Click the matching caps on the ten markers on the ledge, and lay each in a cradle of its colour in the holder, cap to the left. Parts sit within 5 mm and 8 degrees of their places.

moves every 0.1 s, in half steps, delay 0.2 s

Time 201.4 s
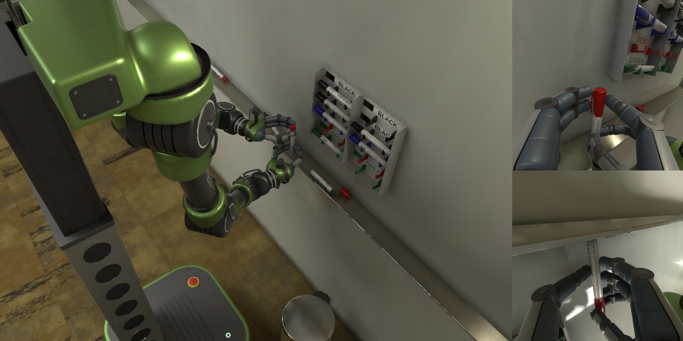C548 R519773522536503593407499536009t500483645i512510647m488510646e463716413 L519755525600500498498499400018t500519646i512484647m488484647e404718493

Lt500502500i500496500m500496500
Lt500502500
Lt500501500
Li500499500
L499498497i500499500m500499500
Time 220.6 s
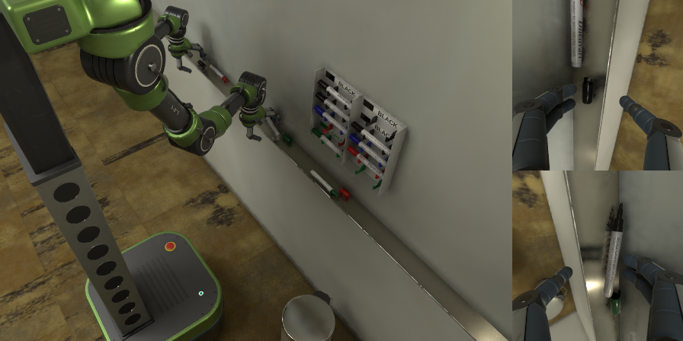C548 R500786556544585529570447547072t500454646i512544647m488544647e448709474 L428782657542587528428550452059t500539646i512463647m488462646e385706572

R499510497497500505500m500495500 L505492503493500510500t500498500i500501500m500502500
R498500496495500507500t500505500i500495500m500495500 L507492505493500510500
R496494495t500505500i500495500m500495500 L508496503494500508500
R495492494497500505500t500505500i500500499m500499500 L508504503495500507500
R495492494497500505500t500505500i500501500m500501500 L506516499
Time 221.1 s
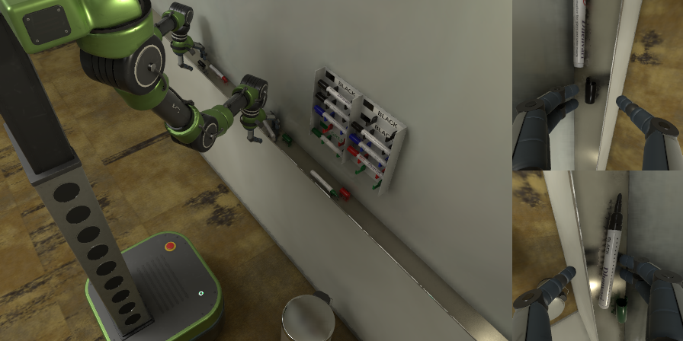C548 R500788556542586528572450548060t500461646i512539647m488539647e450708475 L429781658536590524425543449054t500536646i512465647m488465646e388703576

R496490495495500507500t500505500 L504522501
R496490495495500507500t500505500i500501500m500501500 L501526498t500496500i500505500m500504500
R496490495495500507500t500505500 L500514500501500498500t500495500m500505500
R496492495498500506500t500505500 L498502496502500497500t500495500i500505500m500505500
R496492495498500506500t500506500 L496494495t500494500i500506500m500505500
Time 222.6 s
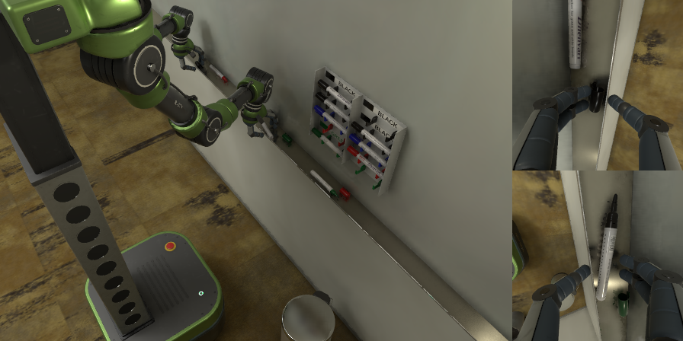C548 R498785555532592522577462551040t500481646i512539647m488538647e452705479 L429784658539589526427547451024t500524645i512484646m488482647e387704575

Rt500510497i500494499m500494499 L498500496t500501500i500499500m500505500
Rt500510497i500495499m500495499 Li500499500m500505500
Rt500510497i500496500m500496500 L498502496m500505500
R501490498m500497500 L499498497t500496499i500504499m500502499
R501486498 L499494497t500493498i500506498m500504498
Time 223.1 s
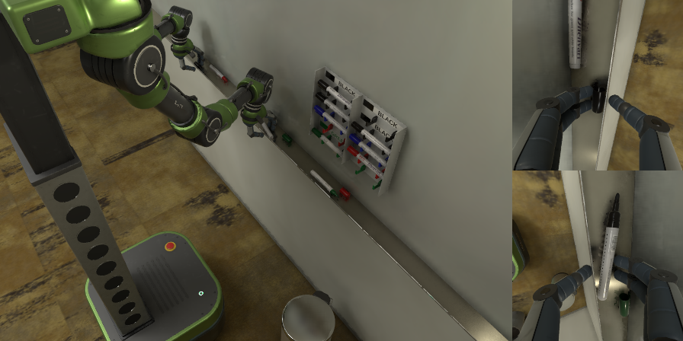C548 R498785554532592521577462551028t500485645i512530646m488530646e452706478 L429784658539588526427547451022t500525645i512485647m488486647e387704575

R501482498 L498490496t500490497i500508497m500506496
R500480500 L498486496t500492498i500508497m500507497
R500478500 L498482496
R503480499 L498480496
R506480502502500497500 L501480498501500498500m500506498
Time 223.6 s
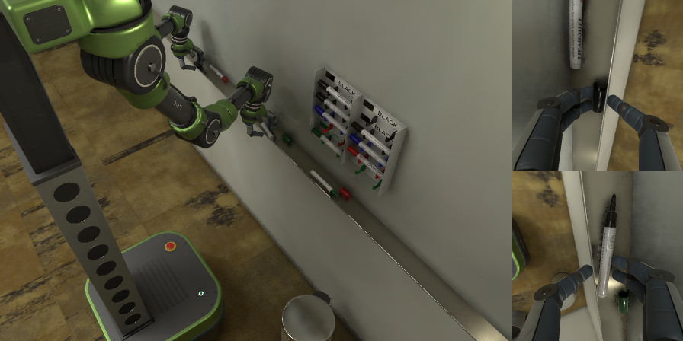C548 R497783554532592521577462551026t500485645i512529646m488528646e452706477 L429783658539588526427547451018t500522645i512487646m488487646e387704574

R508480503503500495500 L504480501502500497500
R509474504507500490500t500508497 L506476502507500490500t500495499i500505499m500504499
R506474502510500485500t500507499 L504474501509500487500t500497499i500502500m500501500
R506478502 L501480498508500488500t500495499m500502500
Ri500499500m500499500 Lt500494498i500503499m500503499
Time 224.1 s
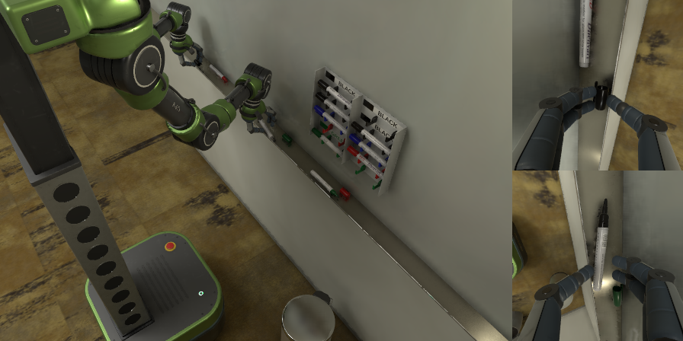C548 R498778555537590525574455550021t500490644i512529646m488528646e450708475 L429778658544585529429552452014t500521645i512490646m488489646e385706572

Rt500504499i500497500m500497500 Lt500493498i500505498m500505498
Rt500499502i500498501m500498501 L499496497501500498500t500493498i500506498m500506498
Rt500501502i500497501m500496501
Rt500501502i500496501m500496501
Ri500495500m500495500
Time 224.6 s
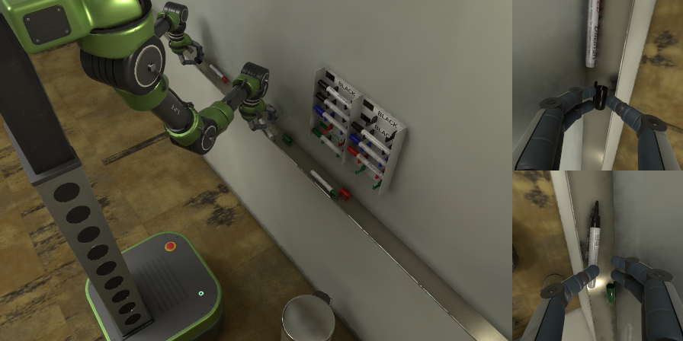C548 R499777555538589526574454549016t500493645i512527647m488526647e449709474 L430777658545584530430554453013t500519644i512489646m488489646e384707570

Ri500495500m500494500
R499498497i500495500m500494500
Ri500495500m500495500
Ri500495500m500494500
Ri500495500m500494500
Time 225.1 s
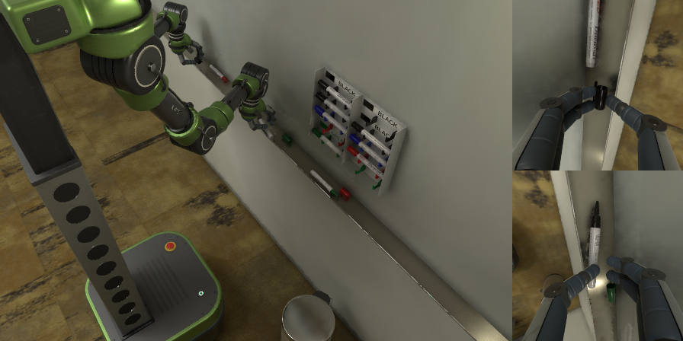C548 R499777555538589526574454549006t500495646i512519647m488517647e449709474 L430777658545584530431554453013t500519644i512489646m488489646e384707570

Ri500495500m500494500
Ri500495500m500494500
Ri500495500m500494500
Ri500495500m500494500
R498496496502500497500t500488500i500504500m500506500
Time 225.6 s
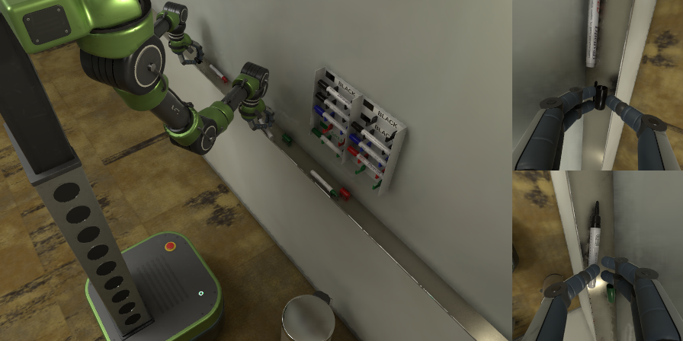C548 R499777555538589526574454549000t500495646i512512647m488509647e449709474 L430777658545584530431554453013t500519644i512489646m488489646e384707570

R495494494503500495500t500480500i500513500m500517500
R491494492506500492500t500476500i500519500m500522500
R490494490506500492500
R490494490507500493500
R490492490507500493500
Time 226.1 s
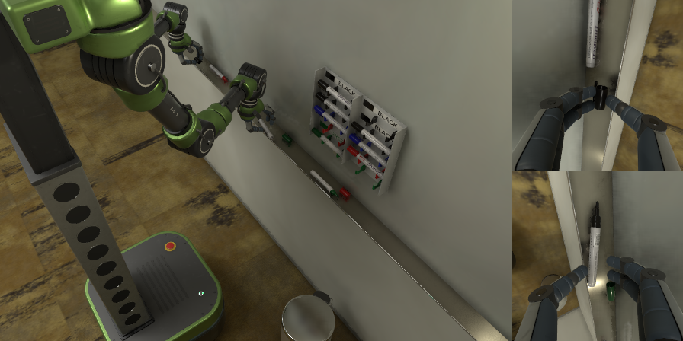C548 R498777554542587528572450548037t500472646i512526647m488526647e447710471 L430777658545584530431554453013t500519644i512489646m488489646e384707570

R491494492506500492500
hold
hold
hold
Li500507497m500505498
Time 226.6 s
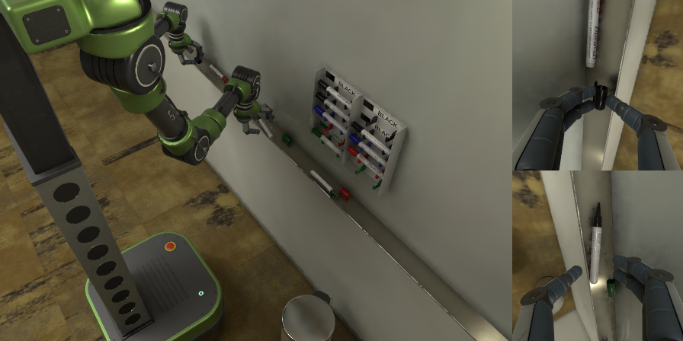C548 R496776553546584531569445547044t500469646i512530647m488530647e444712467 L430777658545584530431554453013t500519644i512489646m488489646e384707570

hold
L502494489
L514480459504500498500
L530466421507500493500
L548462385508500488500
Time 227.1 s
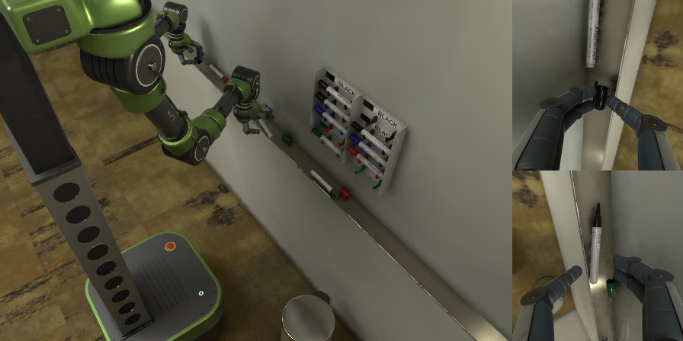C548 R496776554546584531569445547044t500469646i512530647m488530647e444712467 L431775655546583531431555453013t500520644i512490646m488489646e384708569

L561464365508500488500
L571472354507500490500
L577480352506500492500
L585488355
L589494360
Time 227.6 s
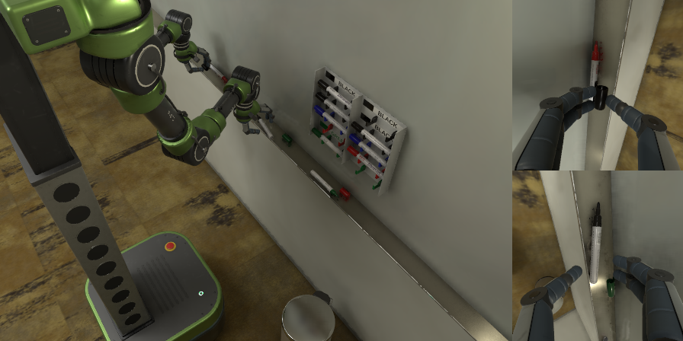C548 R496776553546584531569445547044t500469646i512530647m488530647e444712467 L444769627551578535435562456013t500520644i512490646m488489646e379716546

L590498368
L586504377
L581506393499502502500
L570508412
L546504444
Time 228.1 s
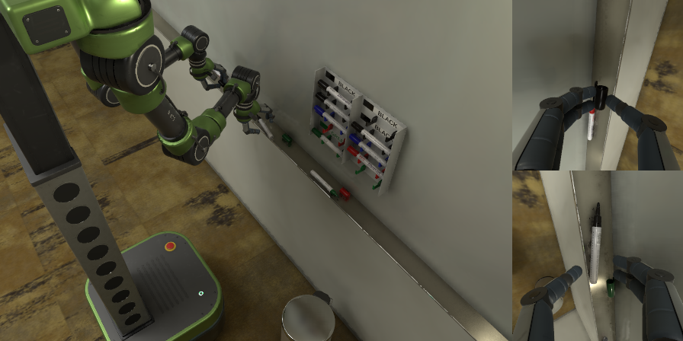C548 R496776553546584531569445547044t500469646i512530647m488530647e444712468 L461769603551578536435563457013t500520644i512490646m488489646e377718536

L522502471497500501500
hold
hold
hold
hold
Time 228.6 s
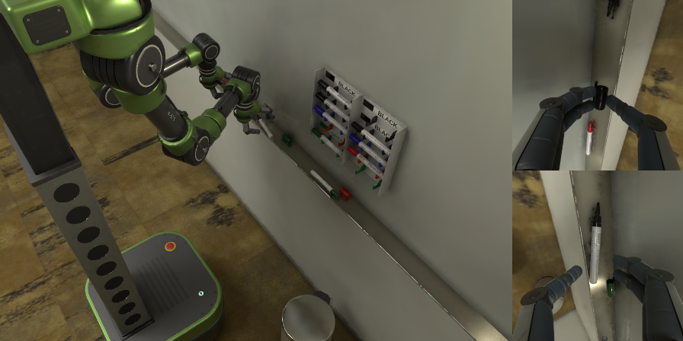C548 R496776553546584531569445547044t500469646i512530647m488530647e444712468 L467770596551579535435561456013t500520644i512490646m488489646e378718536

hold
L500500500
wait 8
R501506503494500508500t500501500
R502514508489500516500
R503520514484500523500
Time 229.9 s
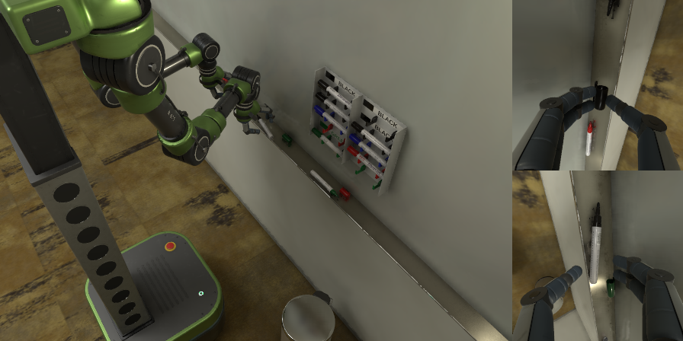C548 R496776553545584530570446547044t500469646i512530647m488530647e445712468 L467770597551579535435561456013t500520644i512490646m488489646e378718536

R503522514483500525500
R504524512
R504524505493500510500
R504528501
R503526499t500505500i500495500m500495500
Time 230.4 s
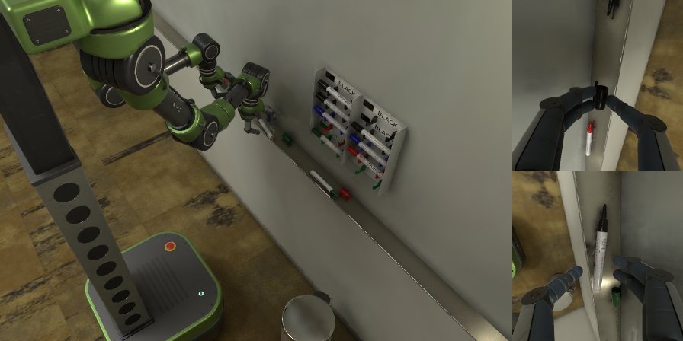C548 R497781556533592522576461551043t500470646i512530647m488530647e451706478 L467770597551579535434561456013t500520644i512490646m488489646e378718536

R501520498t500506500i500494500m500494500
R498512496t500506500m500494500
Rt500506500i500494500m500494500
R495498497t500506500i500494500m500494500
Rt500506500m500493500
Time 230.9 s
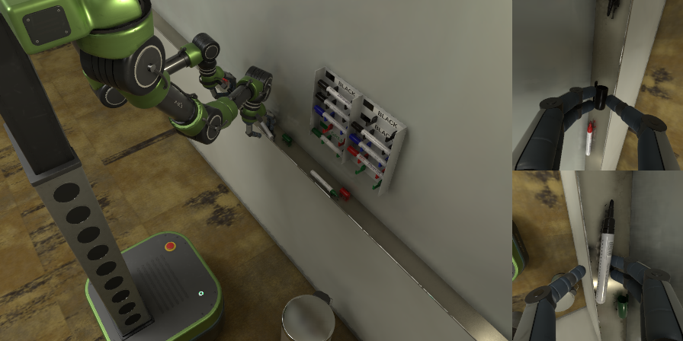C548 R498785556532592522577461551031t500476646i512525647m488525647e452705480 L467770597551579535435561456013t500520644i512490646m488489646e378718536

Rt500506499i500493499m500493499 Lm500504499
Rt500501499i500493499m500493499
R499500497m500492499
Ri500494499
R498502496t500501500i500494500m500493499
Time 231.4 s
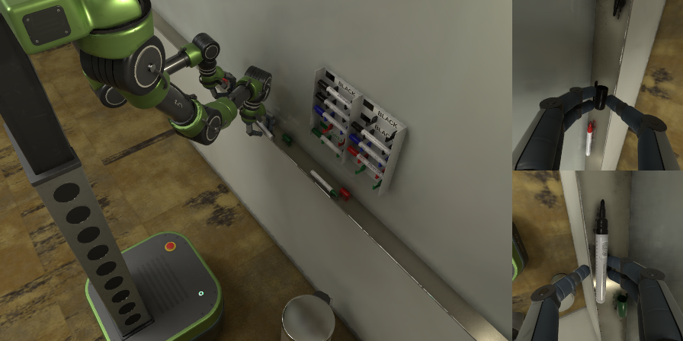C548 R497784556533592522576461551023t500480646i512520647m488521647e452705480 L467770597551579535435561456013t500519644i512490646m488489647e378718536

Rt500501500i500495500m500492499
Ri500494500
R496504495i500493499m500493499
R495504494i500492499m500492499
R495502494i500492499m500492499
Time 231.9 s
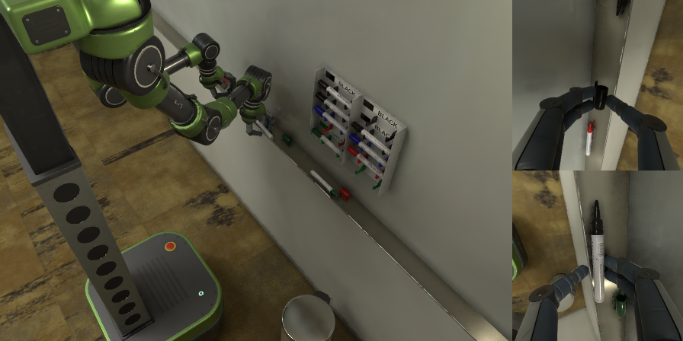C548 R497784556533592522576460551021t500478646i512516648m488516648e452705479 L467770597551579535435561456013t500519644i512490646m488489647e378717536

R495498494i500492499m500492499
R495494494i500491498m500491498
R496492495i500492499m500492499
R496488495t500504499i500495498m500495498
R496486495t500508498i500494497m500494497
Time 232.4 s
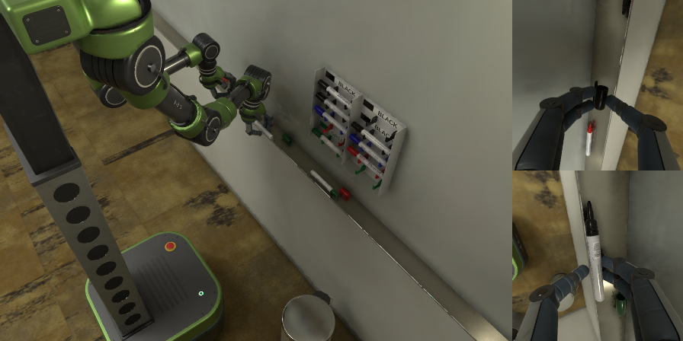C548 R497783556533592522576461551016t500479646i512512648m488512648e452705479 L467770597551579535434561456013t500519644i512490646m488489647e378718536

R498484496501500498500t500511496i500492495m500492495
R501480498502500497500t500509497m500491496
R503476499507500490500
R503472499509500487500i500494498m500494498
R499480497508500488500
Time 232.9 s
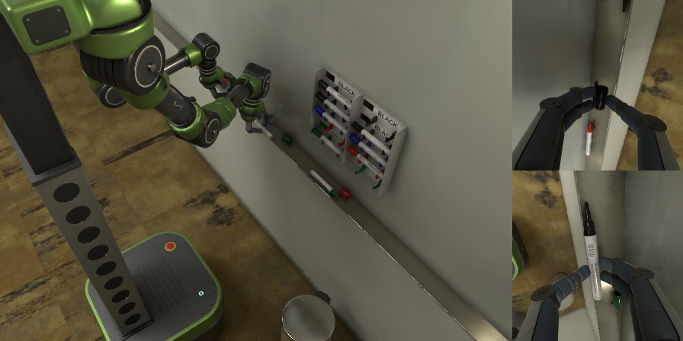C548 R497780556534591523576459551010t500482645i512509646m488509647e451706477 L467770597551579535435561456013t500519644i512490646m488489647e378718536

hold
hold
hold
hold
R497482493519508494500 L510480475519524496500
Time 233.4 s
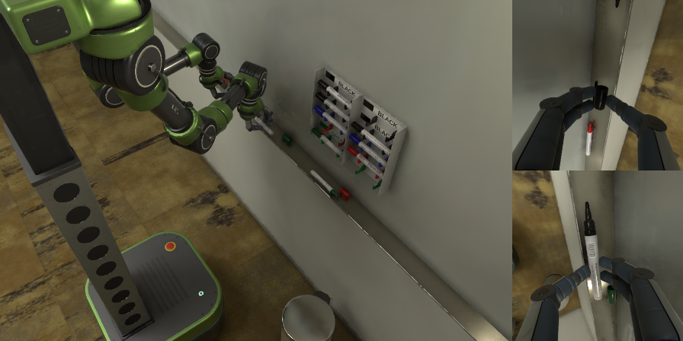C548 R497777556539589526573453549010t500482645i512510647m488510647e449708475 L467770597551579535435561456013t500519644i512490646m488489647e378718536

R495466487538518487500 L518460452538548490500
R490456479557526484500 L526444430555564487500
R491458474571528485500 L528438424562568484500
R494466474579526491500 L529440425566566485500
R499472477583522499500 L534444429569566484500
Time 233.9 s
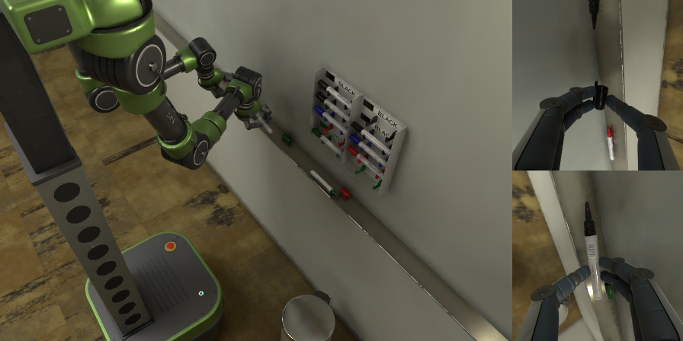C548 R496771554551573546574436521010t500482645i512510647m488510647e441715459 L471761586569564535432573501013t500519644i512490646m488489647e369718530

R504478483585518507500 L540448431569564484500
R507482486587512514500 L543450430569562484500
R511486488587508521500 L546450430571558485500
R513492487586502527500 L547450431573556485500
R518494488581498534500 L551452433575554483500
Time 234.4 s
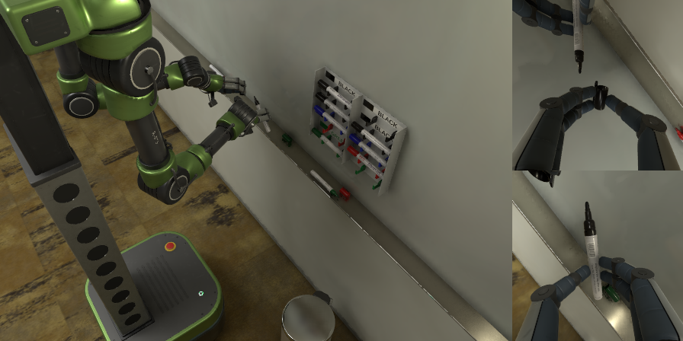C548 R497766552553539575579444474010t500482645i512510647m488510647e430718439 L480750572588539525454563563013t500519644i512490646m488489647e356718526

R523498491578492539500 L557456435577552480500
R524502497571488541500 L560464437576546477500
R524506500565486540500 L561468440574542473500
R522514500551486535500 L558480447562536473500
R519522501540488527500 L552494456551528475500
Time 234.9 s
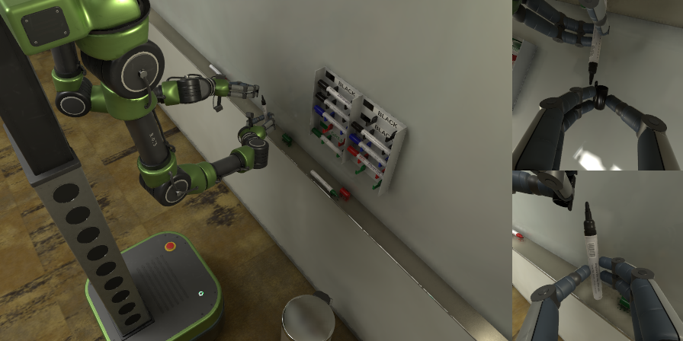C548 R501767551540509591591486461010t500482645i512510647m488510647e436718443 L493741558599515508489521597013t500519644i512490646m488489647e354718527

R512534501525492517500 L544512467535520480500
R506540502 L536524476522512489500
R502532501 L522520486512506493500
L509512494
hold
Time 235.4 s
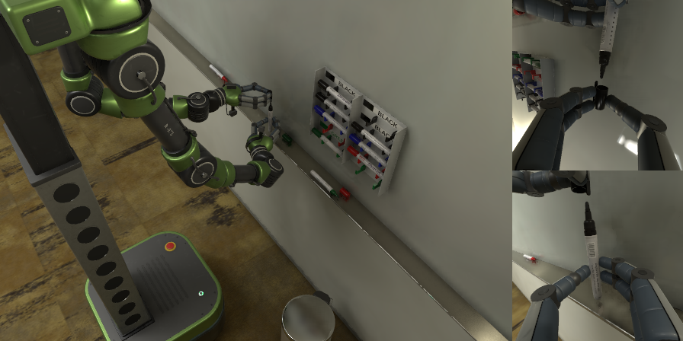C548 R504773552536499593593501464010t500482645i512510647m488510647e451714454 L501744552600504498502501600013t500519644i512490646m488489647e362718528

R497500498
hold
R498500499
hold
hold
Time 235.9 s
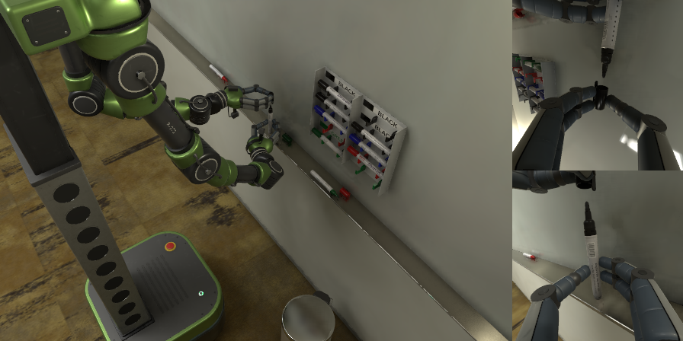C548 R504774551536499593593501464010t500482645i512510647m488510647e451714455 L501744552600503498502501600013t500519644i512490646m488489647e362718528

hold
hold
L497498501
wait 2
R498500499498500499500 L497512501499500497500
R499500497497502498500 L497524501
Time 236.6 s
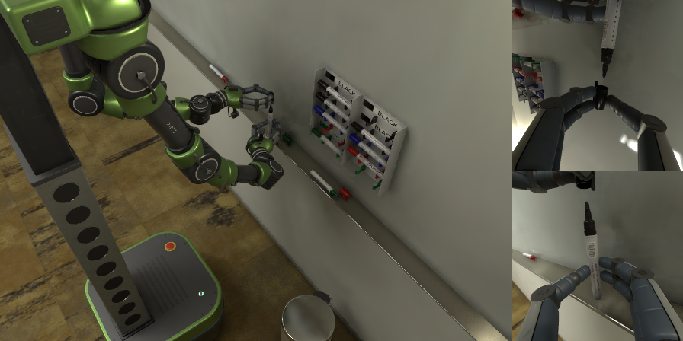C548 R504774552536499593593501464010t500482645i512510647m488510647e452714455 L501744552600503498502501600013t500519644i512490646m488489647e362718528

L497534501501500496500
L497534501
L498534499
L498532499
L498528499
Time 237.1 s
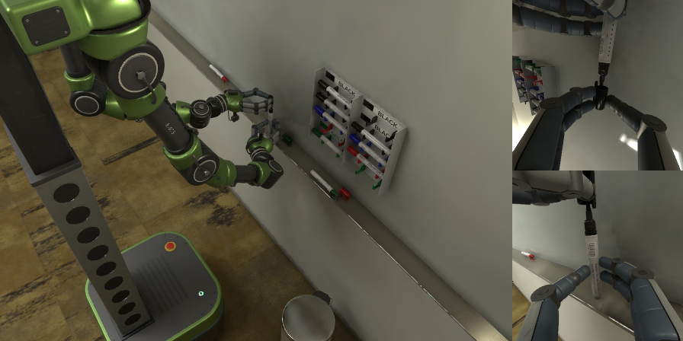C548 R504774551536500593593499464010t500482645i512510647m488509647e450714454 L501750553600501498502501600013t500519644i512490646m488489647e365718528

L498522499
hold
hold
hold
hold
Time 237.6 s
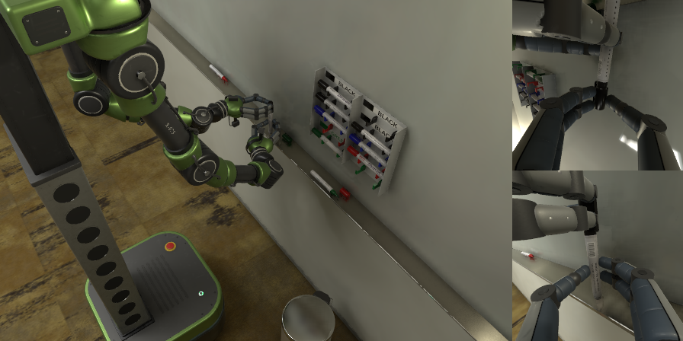C548 R504774551536500593593499464010t500482645i512509647m488509647e450714454 L501754553600501498502501600013t500519644i512490646m488489647e366718529

Rt500513495i500491496m500490496 Lt500497499i500503499m500503499
Rt500518492i500487494m500486494 Lt500499500i500501500m500501500
Ri500486494 Lt500502500i500499500m500498500
Rm500485493 Lt500503500i500498500m500497500
Lt500504500i500496500m500496500
L498500499
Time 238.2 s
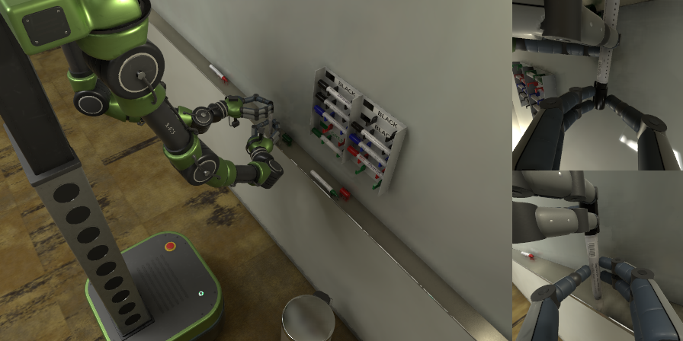C548 R504774551537500593593499463009t500483644i512509646m488509647e450714454 L501755553600501498502501600016t500521645i512488647m488487647e366718529

Lt500500501i500494500m500494500
Lt500498501i500494500m500494500
L498496499
L498492499t500499500i500497500
L498482499
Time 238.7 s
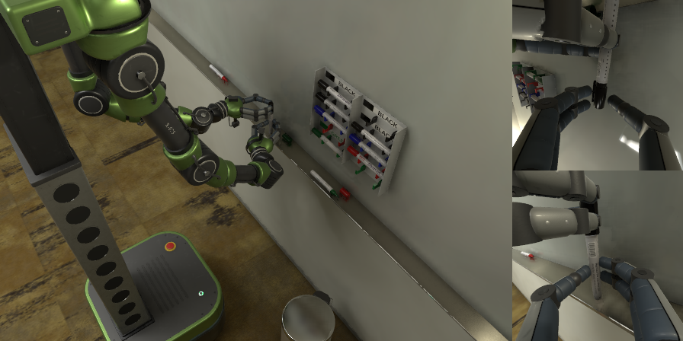C548 R504774551537500593593499463009t500483644i512509646m488509647e450714454 L501755553600501498502501600024t500522645i512481647m488481647e366718529

L498466499
L498454499
L498452499
L501460513
L503476538501500498500
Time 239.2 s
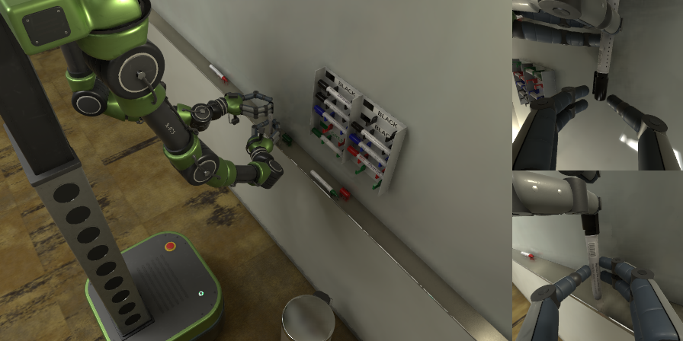C548 R504774551537500593593499463009t500483644i512509646m488509647e450714454 L501749553600501498502501600026t500522645i512479647m488479647e364718528

L506492548502500497500
L504502537
L501508516
L498516503
L497520501
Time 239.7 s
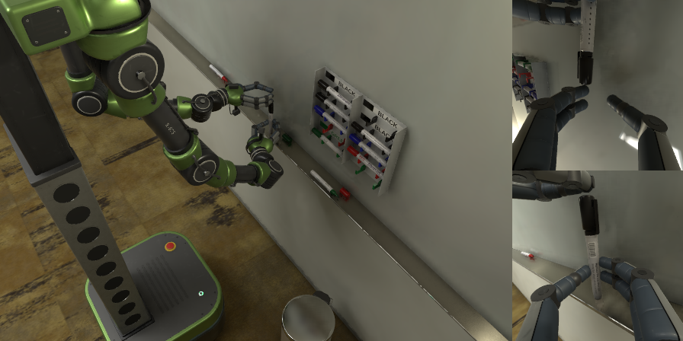C548 R504774551537500593593499463009t500483644i512509647m488509647e450714454 L502746559600500498502500600026t500522645i512479647m488479647e365718528

L498522499
L498526499
L498532499
L497534498
L496534499
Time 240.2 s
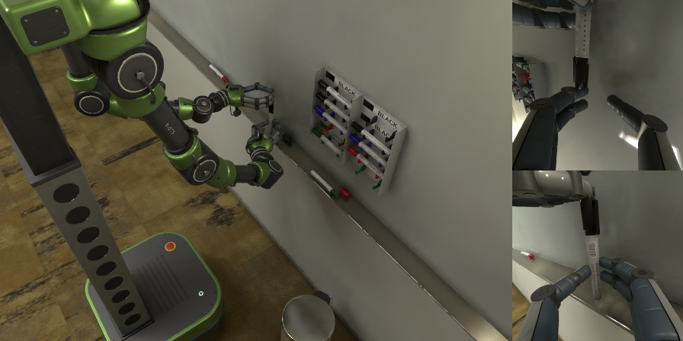C548 R504774551537500593593499463009t500483644i512510647m488509647e451714454 L502747559600498498502501600026t500522645i512478647m488479647e367718529

hold
hold
hold
L482510498t500504500i500498499m500496499
L468492497t500513500i500488499m500487499
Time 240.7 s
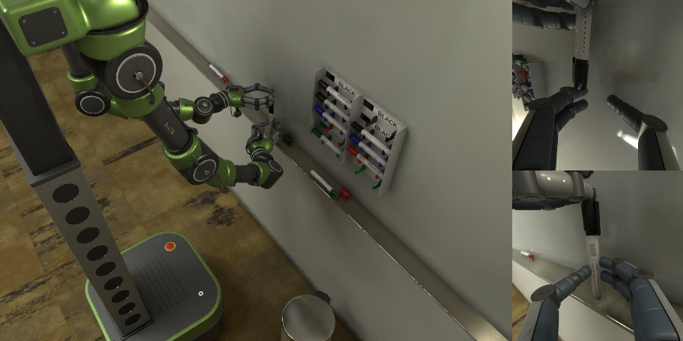C548 R504774551537500593593499463009t500483644i512510647m488509647e451714454 L502748560600497498502503600027t500522645i512477647m488479647e367718529

R498498499 L455482496503498507500t500521500i500477499m500480500
R501492498 L450480492497496508500t500520500i500472498m500480500
R503478492498500496500 L456484487488492511500i500477498
R506460480497502491500 L468494480478488514500i500494500
R514440459495506482500 L482506473466484518500t500502500i500503501
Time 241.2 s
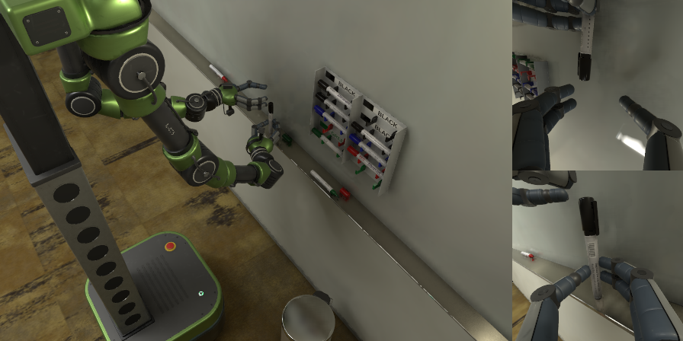C548 R504773551536500593593499464009t500483644i512509647m488509647e449715453 L495746559600503500500504600072t500544646i512452645m488458647e357718527

R523424438493512475500 L494516469458480522500
R535414417489516466500 L504522466451476525500i500504501
R542408403485518458500 L508526464447474524500
R548406395483520454500 L512528462444470522500
R550404391481520453500 L512532462443468519500
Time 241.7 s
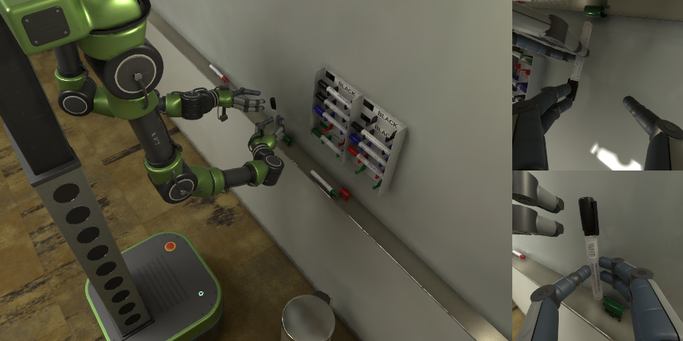C548 R509758538543499590588479457009t500483644i512509647m488509647e434718440 L493749554597519512482532593074t500546646i512455646m488456646e357718528

R553406391478522454500 L514530466444464518500
R553406391478522454500 L513534467445462516500
R556408390476522454500 L516534470445462516500
R557410391476522454500 L518534471447460514500
R559412393473522455500 L518534474448458515500
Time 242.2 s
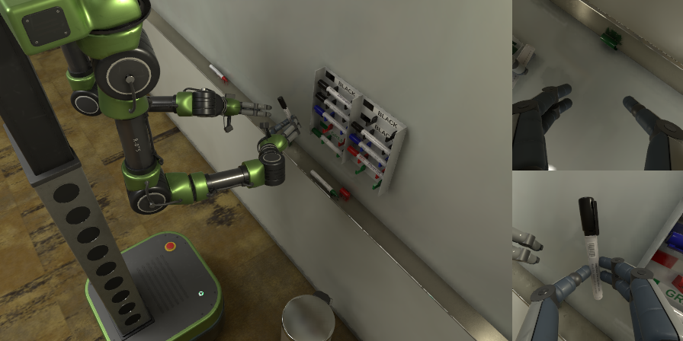C548 R522737513557497582566442452009t500483644i512509647m488509647e420718434 L496757546588541525453563562073t500546646i512455647m488456646e368718529

R561412394473524455500 L519534476448458515500
R562414392470524455500 L519536476451456515500
R563414393469526457500 L520536478451456515500
R565414394468526459500 L522536479451454515500
R568416394467526460500 L522536481451454515500
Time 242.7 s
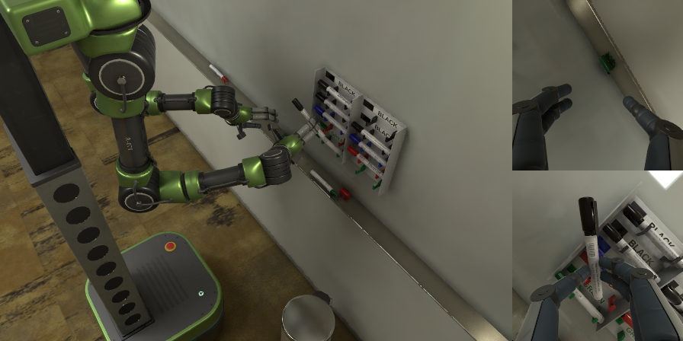C548 R534721492567494574539418458009t500483644i512509647m488509647e418718436 L500764542575558533434572523073t500546646i512455647m488456646e384717527

R570418395465526459500 L523538484454452514500
R571420396462526460500 L525540485457452514500
R569424402463524462500 L522538486461454514500
R566430407465524466500 L521534488465458512500
R557440420470522472500 L516526491470464511500
